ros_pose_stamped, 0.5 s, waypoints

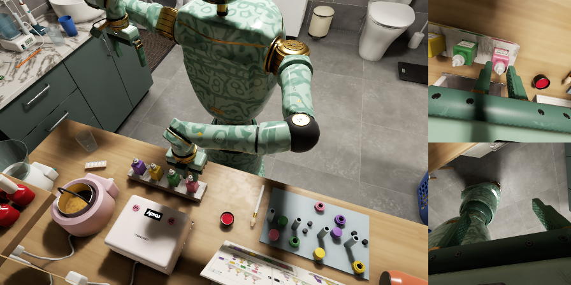R 289 -281 284, 0 0 -100, 0 -100 0, 110. L 504 121 105, 0 0 -100, -21 98 0, 26. Base. Camera 792 431 805, -50 -36 -79, -54 84 -4
right_pose: {position: {x: 0.2890, y: -0.2813, z: 0.2840}, orientation: {x: 1.000, y: 0.000, z: -0.001, w: 0.000}}
right_gripper: {position: 0.1100}
left_pose: {position: {x: 0.5041, y: 0.1205, z: 0.1053}, orientation: {x: -0.106, y: 0.994, z: 0.002, w: 0.001}}
left_gripper: {position: 0.0262}
base: {forward: 0.0000, left: 0.0000, turn_left: 0.000}

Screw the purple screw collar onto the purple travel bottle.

right_pose: {position: {x: 0.2888, y: -0.2811, z: 0.2842}, orientation: {x: 1.000, y: 0.000, z: 0.000, w: 0.000}}
left_pose: {position: {x: 0.5040, y: 0.1216, z: 0.1286}, orientation: {x: -0.106, y: 0.994, z: 0.002, w: 0.002}}
base: {forward: 0.0002, left: -0.0002, turn_left: 0.000}
